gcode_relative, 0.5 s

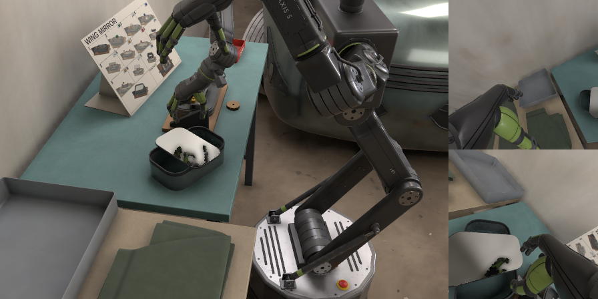R 474 42 959, -1 -2 -100, 100 4 -1, 60, tips 15 9 125, 24 84 125, 6 85 125, -10 40 66, -21 39 59. L 459 382 1353, 0 0 -100, -100 0 0, 96, tips 15 12 123, 21 -106 124, 4 -106 125, -13 -107 122, -28 -104 102. Base. Camera 480 1217 1791, -7 -77 -63, -100 9 1

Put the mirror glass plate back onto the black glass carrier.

T1 G91 G1 X7.4 Y55.7 Z-18.3 A0.4 B-0.1 C33.5 S60.2
